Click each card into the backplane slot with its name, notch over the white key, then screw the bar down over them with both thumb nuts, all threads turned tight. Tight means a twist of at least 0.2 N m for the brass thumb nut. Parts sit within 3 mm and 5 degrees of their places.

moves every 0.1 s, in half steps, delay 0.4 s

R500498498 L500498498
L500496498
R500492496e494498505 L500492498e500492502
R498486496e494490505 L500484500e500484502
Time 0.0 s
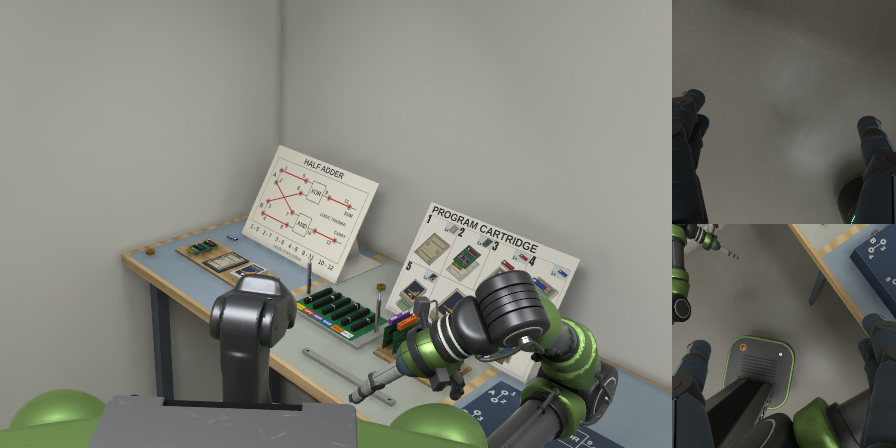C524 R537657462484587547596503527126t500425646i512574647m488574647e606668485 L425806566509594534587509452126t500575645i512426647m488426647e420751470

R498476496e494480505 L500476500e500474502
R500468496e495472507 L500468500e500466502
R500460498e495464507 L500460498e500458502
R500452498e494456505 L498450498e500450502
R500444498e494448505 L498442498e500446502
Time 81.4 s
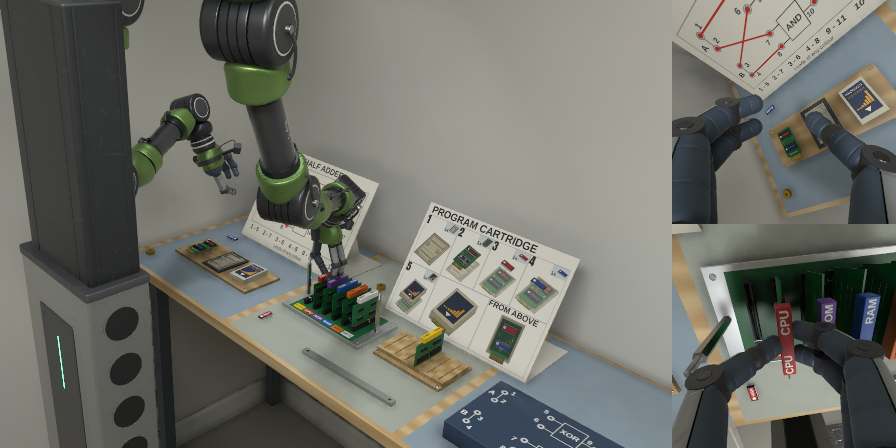C524 R507713654508599493570490429005t500491642i512513645m488513645e486628568 L440670695536575556513556418037t500528646i512474647m488474647e389637599

hold
Rt500516492i500485494m500486494
Rt500500499i500499500m500499500
Rt500499500i500501500m500501500
hold
R500488500
R502476496
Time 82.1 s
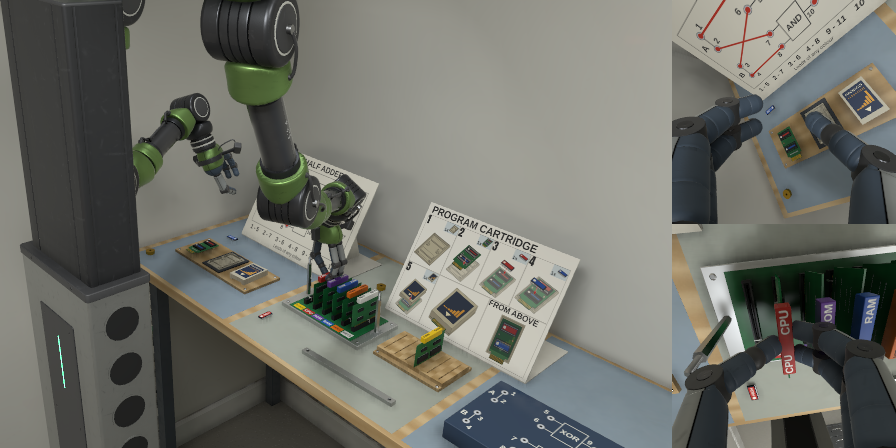C524 R507713654507600493570490429006t500490643i512513646m488513646e486628568 L440670695536574556513556418037t500528646i512474647m488474647e389637598

R516462482512500497500
R540454456531498491500
R565450427549498485500t500497501i500501500m500501500
R586450402562496479500t500495502
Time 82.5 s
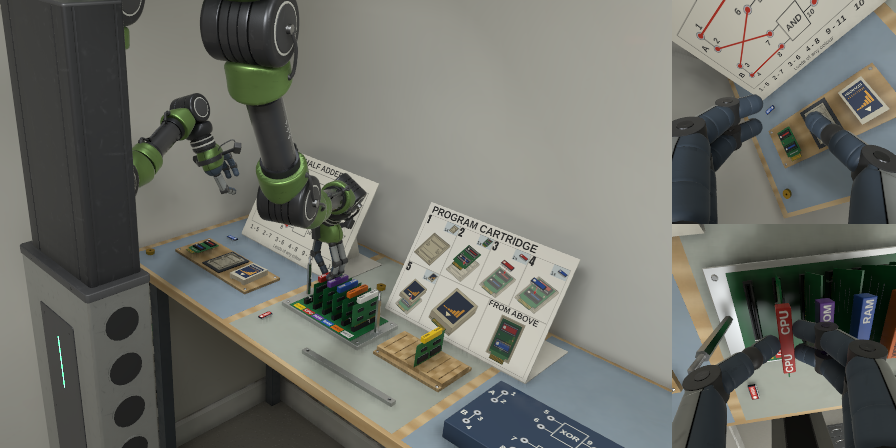C524 R507712654507600494570490429010t500488643i512515646m488516646e486628568 L440670695536574556513556418037t500528646i512474647m488474647e389637598

R601452391560498478500t500495502i500502501m500501501
R609462386550498477500t500496502m500501501
R613472388534500478500
R615484387516502480500
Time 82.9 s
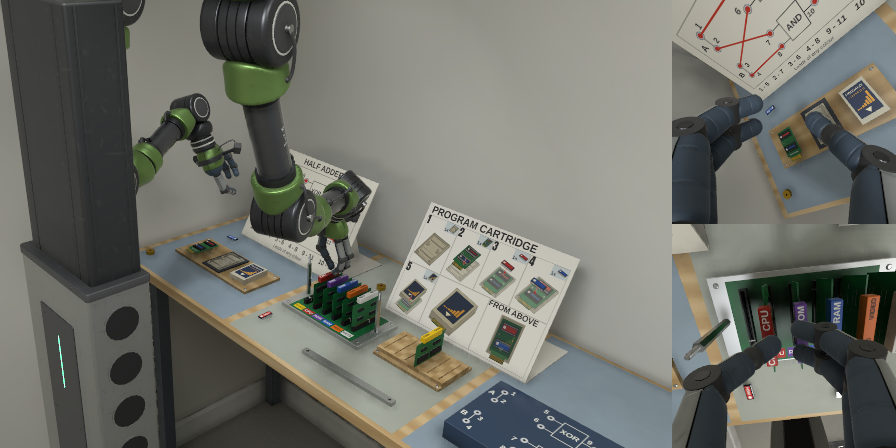C524 R512706650511599507570497429009t500489643i512515646m488515646e483633556 L440670696536575556513555418037t500528646i512474647m488474647e389637598

R615494389499502486500
R617504391485502492500
R617514391472502503500
R617522391459502516500
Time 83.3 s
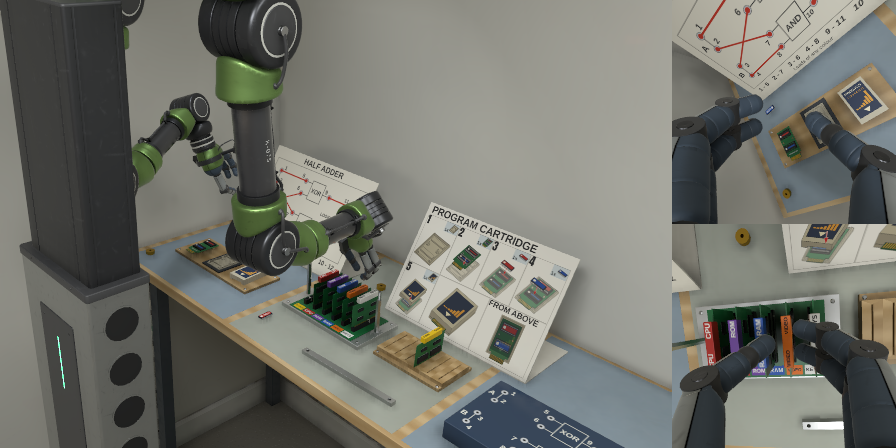C524 R529699633521591535572510431016t500483645i512516647m488516647e476637536 L440670695536574556513556418037t500528646i512474647m488474647e389637599

R614528398449504528500
R607532406443504534500
R588532422449504533500
R561530445462502524500
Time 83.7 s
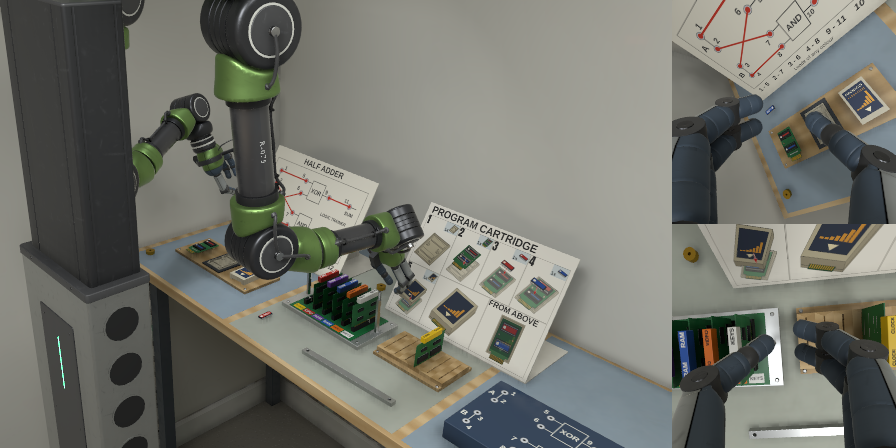C524 R548699617526591532571503430016t500483646i512516647m488516647e478637535 L440670695536574556513556418037t500528646i512474647m488474647e389637599

R533522466477500514500
R512512483489500507500
R503504492494500503500
hold
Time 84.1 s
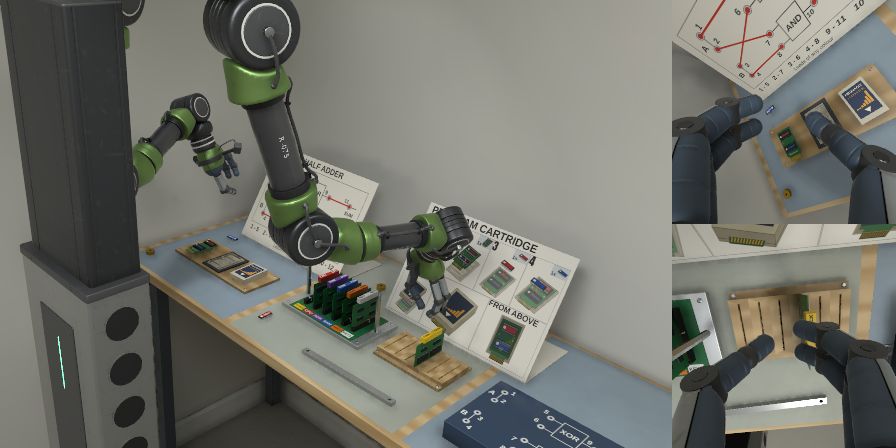C524 R565705601511599505570496429016t500483646i512516647m488516647e497633544 L440670695536574556513556418037t500528646i512474647m488474647e389637599

hold
hold
hold
hold
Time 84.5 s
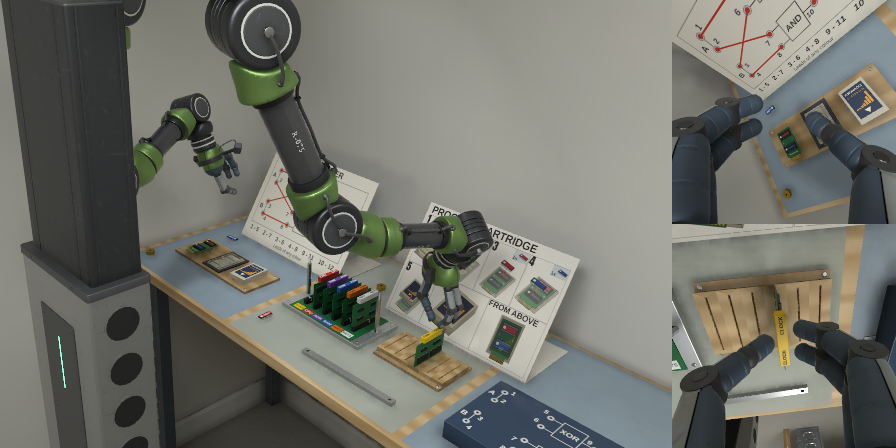C524 R569708597505600495571493430016t500483646i512516647m488516647e505630548 L440670695536574556513556418037t500528646i512474647m488474647e389637598

hold
R496500500
hold
hold
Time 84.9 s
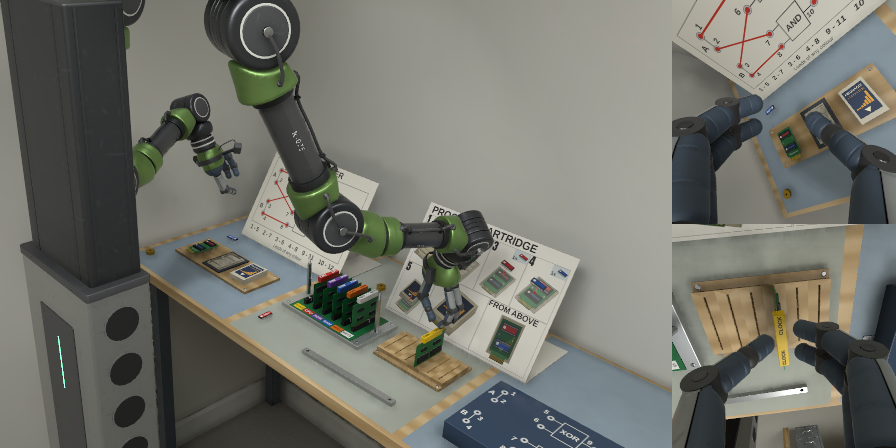C524 R569708597505600495571493430016t500483646i512516647m488516647e505629548 L440670695536574556513556418037t500528646i512474647m488474647e389637598

hold
hold
R500504498
R498512498
R498524498
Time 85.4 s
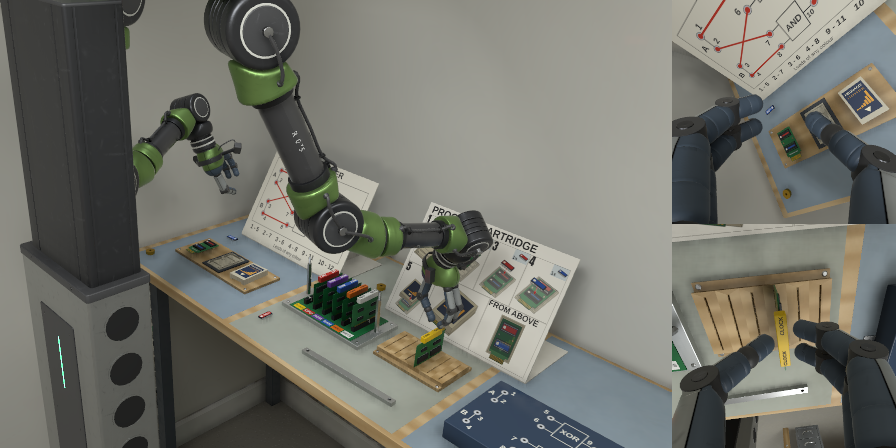C524 R569708597505600495571493430016t500483646i512516647m488516647e505629548 L440670695536574556513556418037t500528646i512474647m488474647e389637598

R498530498
R498530498
R498526498
hold
hold
